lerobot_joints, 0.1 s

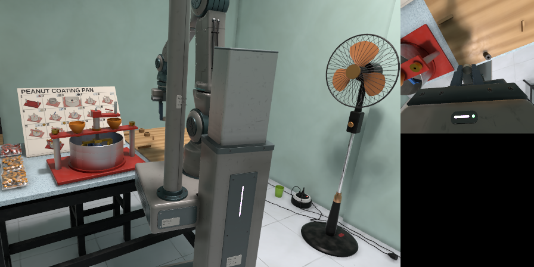R joints -9 -1 3 133 -1 47 17, 371 64 190, 0 -1 -100, -8 -100 1, 21. Torso joints 400. Base. Camera -785 361 489, 89 -36 -29, -35 -93 7
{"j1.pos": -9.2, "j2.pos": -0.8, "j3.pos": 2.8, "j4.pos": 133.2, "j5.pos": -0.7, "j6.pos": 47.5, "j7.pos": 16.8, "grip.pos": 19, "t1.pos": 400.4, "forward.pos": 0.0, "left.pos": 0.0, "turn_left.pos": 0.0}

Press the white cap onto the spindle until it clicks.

{"j1.pos": -13.6, "j2.pos": -1.1, "j3.pos": 7.4, "j4.pos": 127.1, "j5.pos": 0.0, "j6.pos": 54.3, "j7.pos": 21.9, "grip.pos": 1, "t1.pos": 400.4, "forward.pos": 0.0, "left.pos": 0.1, "turn_left.pos": 0.0}
